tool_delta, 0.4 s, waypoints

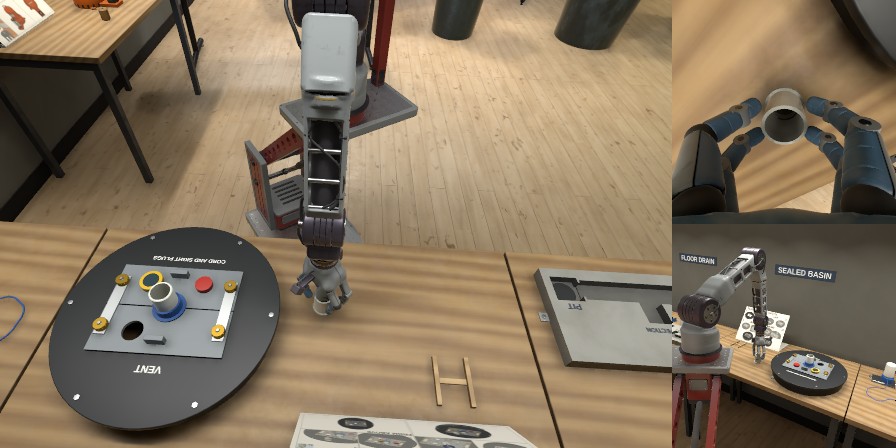R -4 782 458, 1 100 0, -75 1 66, 46, tips 19 -31 146, 18 31 147, -18 31 147, -18 -31 147. Base. Camera 836, 2 75 66, 100 -3 0

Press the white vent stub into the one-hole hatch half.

R500500500500500500485t500507500i500491500m500491500r500508500
